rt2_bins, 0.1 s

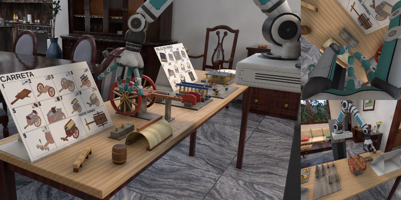R 571 269 987, 12 14 -98, -19 -97 -17, 18, tips 0 -17 146, 112 -36 129, 10 13 147, -10 14 146, -113 -37 129. Base. Camera -82 1272 1276, 46 -85 -27, -88 -48 3

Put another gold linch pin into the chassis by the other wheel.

0 127 130 121 135 132 108 227 128 128 128 128 128 128 128 128 128 128 128 128 128 128 128 128 128 128
